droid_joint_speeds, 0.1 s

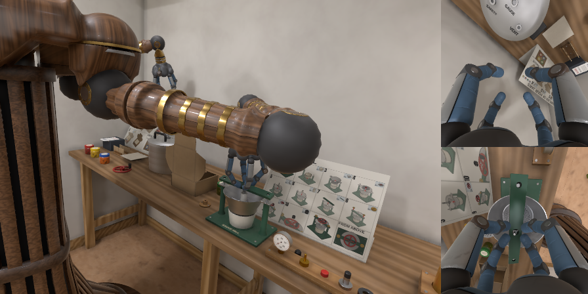R joints 70 85 -90 131 81 -89 -89, 537 -294 957, 10 2 -99, -87 49 -7, 31, tips 0 -25 176, 26 8 176, 6 26 176, -23 -5 175. L joints 83 100 -66 110 91 -98 40, 607 545 1229, 29 17 -94, -93 -17 -32, 69, tips 0 45 179, 45 0 179, 0 -44 179, -44 0 178. Torso joints 282. Base. Camera -71 -902 1304, 60 76 -25, 80 -60 8

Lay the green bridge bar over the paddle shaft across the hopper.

[0.00, -0.03, -0.05, -0.01, -0.06, 0.02, 0.00, 0.91, 0.000, 0.000, 0.000, 0.000, 0.000, 0.000, 0.000, 0.000, 0.000, 0.000, 0.000, 0.000, 0.00, 0.00, 0.00, 0.00, 0.00, 0.00, 0.00, 0.65, 0.000, 0.000, 0.000, 0.000, 0.000, 0.000, 0.000, 0.000, 0.000, 0.000, 0.000, 0.000, 0.000, 0.000, 0.000, 0.00]
